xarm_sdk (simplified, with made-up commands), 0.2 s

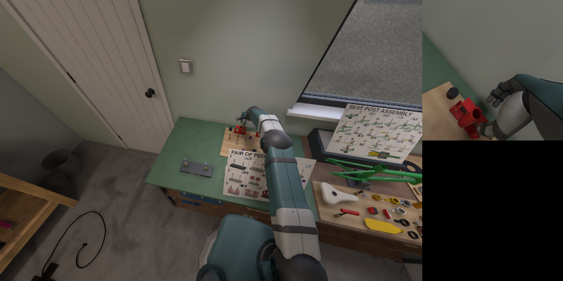R 776 302 113, 0 0 -100, 93 37 0, 42, tips 15 19 125, 24 75 126, 6 76 125. Base. Head 25 52. Camera 8 205 858, 56 26 -79, 42 -91 0
arm.set_servo_cartesian([776.0, 301.8, 113.5, -180.0, 0.0, 111.8])
arm.set_gripper_position(369)
arm.move_thumb(14.6, 18.7, 124.7)
arm.move_index(23.6, 75.0, 125.6)
arm.move_middle(6.0, 75.7, 125.4)
base.move(0.0, 0.0, 0.0)
head.move(25.0, 52.0)

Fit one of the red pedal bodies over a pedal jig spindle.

arm.set_servo_cartesian([772.4, 309.3, 95.2, -180.2, 0.0, 112.3])
arm.set_gripper_position(368)
arm.move_thumb(14.8, 18.4, 124.7)
arm.move_middle(6.0, 75.7, 125.3)
